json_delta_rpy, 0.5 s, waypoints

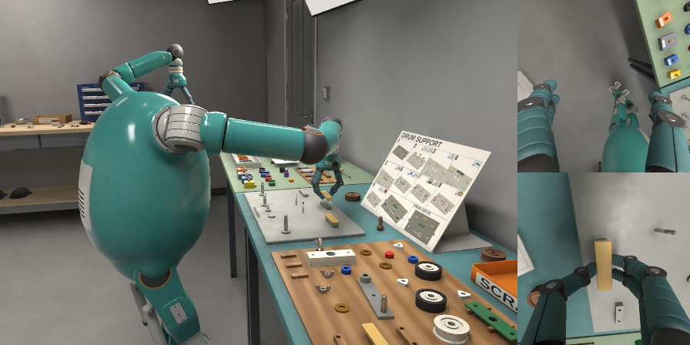R 539 -151 53, -5 3 -100, -94 34 6, 15, tips 0 -16 144, 12 16 146, -12 16 146. L 261 542 326, -1 2 -100, 65 -76 -2, 126, tips 0 75 145, 12 -74 147, -12 -74 147. Base. Camera -332 -1211 469, 48 84 -24, 87 -50 -2

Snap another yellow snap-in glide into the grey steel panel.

{"right": {"position": {"x": 0.0, "y": 0.1, "z": -8.6}, "rotation": {"roll": 0.2, "pitch": -0.3, "yaw": 0.0}, "grip": 0.00, "thumb": {"thumb_x": 0.0, "thumb_y": 35.1, "thumb_z": -22.0}, "index": {"index_x": 0.0, "index_y": -33.0, "index_z": -18.0}, "middle": {"middle_x": 0.0, "middle_y": -32.2, "middle_z": -17.1}}, "left": {"position": {"x": 0.0, "y": -0.3, "z": -0.4}}, "base": {"forward": 0.0, "left": 0.1, "turn_left": 0.0}}
